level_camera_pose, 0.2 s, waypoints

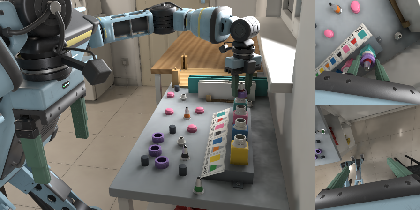R -155 245 398, 0 100 0, -23 0 -97, 110. L 260 397 966, 0 100 -1, 92 0 39, 40. Base. Camera 515, -2 41 91, 100 5 0
R461561349500600500477500403110 L565599491500600499592500539040 B500500500

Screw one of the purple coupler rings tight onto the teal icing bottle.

L565599491500600499600500503033
